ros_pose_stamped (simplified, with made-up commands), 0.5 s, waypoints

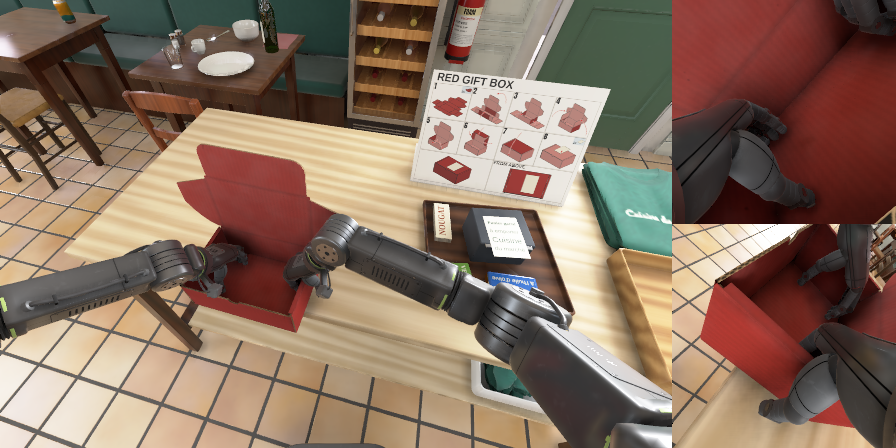R 449 64 804, -4 -16 -99, 27 95 -17, 23, tips 13 10 104, 17 46 106, 3 46 106, -10 45 103, -23 55 92. L 494 234 794, 2 0 -100, -92 40 -1, 67, tips 12 1 105, 17 -78 105, 4 -79 105, -10 -79 102, -23 -80 90. Base. Head 0 50. Camera 122 -1 1418, 64 0 -77, 0 -100 0
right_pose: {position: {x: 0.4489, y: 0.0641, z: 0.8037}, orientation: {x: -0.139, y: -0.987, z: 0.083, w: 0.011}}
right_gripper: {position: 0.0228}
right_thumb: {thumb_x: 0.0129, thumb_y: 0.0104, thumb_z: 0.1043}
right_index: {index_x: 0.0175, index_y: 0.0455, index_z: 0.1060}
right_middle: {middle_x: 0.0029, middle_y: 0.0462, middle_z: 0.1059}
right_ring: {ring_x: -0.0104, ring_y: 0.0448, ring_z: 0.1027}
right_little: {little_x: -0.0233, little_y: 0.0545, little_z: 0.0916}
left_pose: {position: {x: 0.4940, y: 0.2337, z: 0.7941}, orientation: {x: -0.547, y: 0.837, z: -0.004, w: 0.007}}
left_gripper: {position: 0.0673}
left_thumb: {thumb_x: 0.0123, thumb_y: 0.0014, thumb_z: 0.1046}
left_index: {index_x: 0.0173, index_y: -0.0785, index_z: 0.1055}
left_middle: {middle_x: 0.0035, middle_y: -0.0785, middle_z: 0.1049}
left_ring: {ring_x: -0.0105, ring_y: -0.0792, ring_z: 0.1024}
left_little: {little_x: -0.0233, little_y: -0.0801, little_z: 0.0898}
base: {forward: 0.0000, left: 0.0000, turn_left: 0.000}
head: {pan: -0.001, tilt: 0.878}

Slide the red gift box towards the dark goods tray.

right_pose: {position: {x: 0.4506, y: 0.0654, z: 0.7996}, orientation: {x: -0.138, y: -0.987, z: 0.086, w: 0.014}}
right_gripper: {position: 0.0000}
right_thumb: {thumb_x: 0.0159, thumb_y: 0.0483, thumb_z: 0.0934}
right_index: {index_x: 0.0159, index_y: 0.0245, index_z: 0.0936}
right_middle: {middle_x: 0.0041, middle_y: 0.0320, middle_z: 0.0981}
right_ring: {ring_x: -0.0087, ring_y: 0.0345, ring_z: 0.0983}
right_little: {little_x: -0.0233, little_y: 0.0415, little_z: 0.0916}
left_pose: {position: {x: 0.4945, y: 0.2343, z: 0.7782}, orientation: {x: -0.548, y: 0.836, z: -0.014, w: 0.012}}
left_gripper: {position: 0.0524}
left_thumb: {thumb_x: 0.0194, thumb_y: -0.0215, thumb_z: 0.1047}
left_index: {index_x: 0.0172, index_y: -0.0784, index_z: 0.1055}
left_middle: {middle_x: 0.0044, middle_y: -0.0733, middle_z: 0.1054}
left_ring: {ring_x: -0.0105, ring_y: -0.0793, ring_z: 0.1023}
left_little: {little_x: -0.0231, little_y: -0.0795, little_z: 0.0902}
base: {forward: 0.0000, left: 0.0001, turn_left: 0.000}
